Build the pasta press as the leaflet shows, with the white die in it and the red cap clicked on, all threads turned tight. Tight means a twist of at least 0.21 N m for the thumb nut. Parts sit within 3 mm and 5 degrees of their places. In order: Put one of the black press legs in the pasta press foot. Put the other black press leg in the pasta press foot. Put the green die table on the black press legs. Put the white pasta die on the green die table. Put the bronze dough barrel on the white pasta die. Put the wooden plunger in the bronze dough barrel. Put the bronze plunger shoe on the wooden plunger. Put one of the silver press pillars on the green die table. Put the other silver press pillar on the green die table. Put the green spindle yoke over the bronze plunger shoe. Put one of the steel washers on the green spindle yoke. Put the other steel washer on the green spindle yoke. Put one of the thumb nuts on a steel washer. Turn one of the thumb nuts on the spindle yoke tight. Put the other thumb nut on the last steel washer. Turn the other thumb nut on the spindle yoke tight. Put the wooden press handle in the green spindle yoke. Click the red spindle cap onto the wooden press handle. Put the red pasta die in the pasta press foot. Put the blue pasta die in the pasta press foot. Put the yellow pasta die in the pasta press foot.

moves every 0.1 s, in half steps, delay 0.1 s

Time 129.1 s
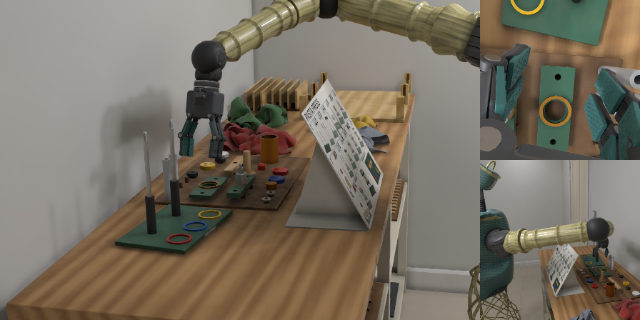C516 R471634722492597477409503542070e559549817

R513524551529480485500
R514532546528480488500e484500483
R511544541524482490500
R507554525515490494500
R501552508
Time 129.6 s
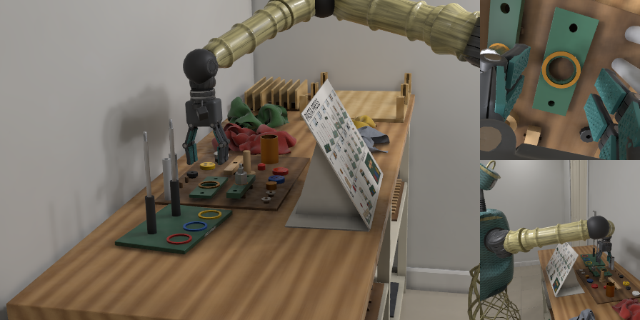C516 R474643734505600498404505527070e555549813

R502536499
R501518497
hold
hold
hold
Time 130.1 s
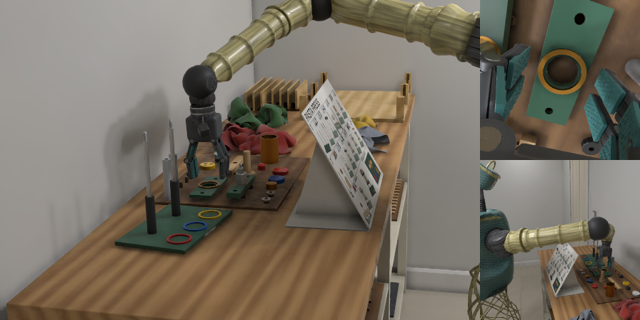C516 R474650735505600500404505526070e554550812

R500512500
R498526501e496518500
R498530501
R500526500
R502516499
